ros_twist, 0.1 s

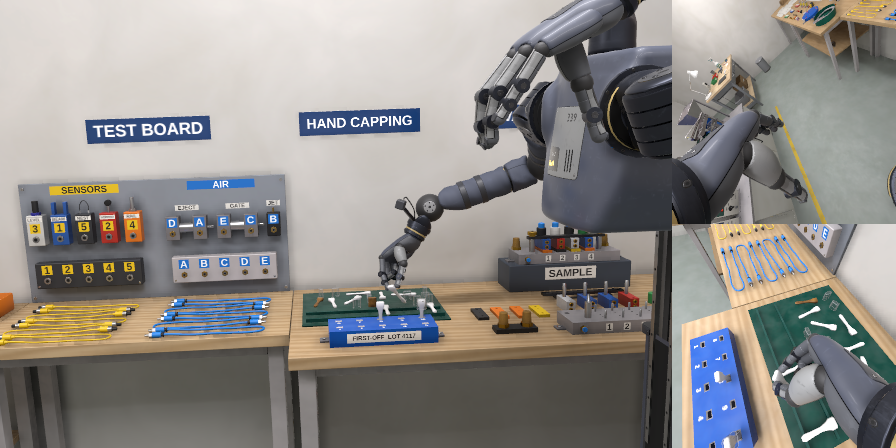R 355 -505 90, 11 56 -82, 74 -60 -31, 6, tips 15 31 124, 16 61 125, 7 44 67, -10 41 59, -21 41 54. L 291 365 485, 0 0 -100, -100 0 0, 96, tips 15 12 123, 21 -106 124, 4 -106 125, -13 -107 122, -28 -104 102. Base. Camera 519 995 505, -2 -99 -17, -100 2 -4

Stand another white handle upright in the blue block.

right_twist: {linear: {x: -0.005, y: 0.093, z: 0.035}, angular: {x: 0.48, y: -0.40, z: 0.44}}
right_gripper: {position: 0.000}
right_thumb: {thumb_x: 0.000, thumb_y: -0.016, thumb_z: 0.002}
right_index: {index_x: 0.000, index_y: 0.000, index_z: 0.000}
right_middle: {middle_x: 0.000, middle_y: 0.000, middle_z: 0.000}
right_ring: {ring_x: 0.000, ring_y: 0.000, ring_z: 0.000}
right_little: {little_x: 0.000, little_y: 0.000, little_z: 0.000}
left_twist: {linear: {x: 0.000, y: 0.000, z: 0.000}, angular: {x: 0.00, y: 0.00, z: 0.00}}
left_gripper: {position: 0.096}
left_thumb: {thumb_x: 0.000, thumb_y: 0.000, thumb_z: 0.000}
left_index: {index_x: 0.000, index_y: 0.000, index_z: 0.000}
left_middle: {middle_x: 0.000, middle_y: 0.000, middle_z: 0.000}
left_ring: {ring_x: 0.000, ring_y: 0.000, ring_z: 0.000}
left_little: {little_x: 0.000, little_y: 0.000, little_z: 0.000}
cmd_vel: {linear: {x: 0.000, y: 0.000}, angular: {z: 0.00}}
